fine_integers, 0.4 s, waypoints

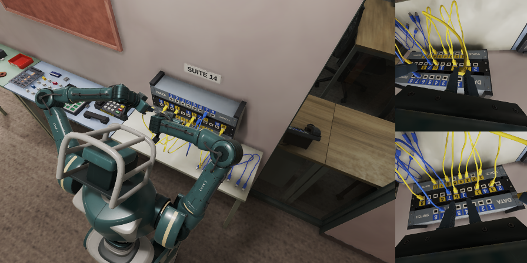R 441 6 1087, 70 3 -72, -5 100 0, 26. L 445 152 1096, 53 -19 -83, 34 94 0, 14. Base. Camera -128 -345 1929, 54 23 -81, 44 -90 4
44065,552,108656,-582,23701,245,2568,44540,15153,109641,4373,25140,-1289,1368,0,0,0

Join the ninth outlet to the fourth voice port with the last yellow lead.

42900,-12786,111709,-3244,25442,969,2568,44964,2186,106722,850,23524,-261,0,-1,-2,0
